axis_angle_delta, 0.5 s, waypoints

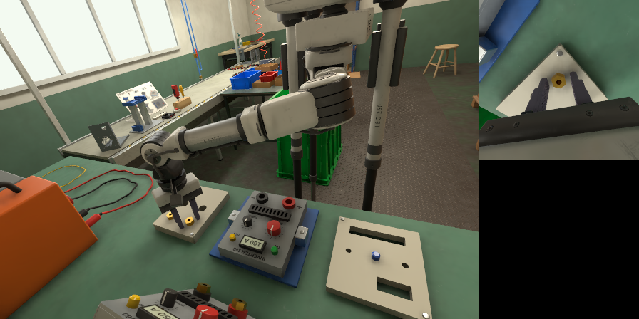R 744 -254 39, 0 0 -100, 89 -46 0, 38. Camera 1027 161 468, -70 -51 -50, -49 85 -17

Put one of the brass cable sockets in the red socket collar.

position: 0.0 0.0 0.9; gripper: 0.0
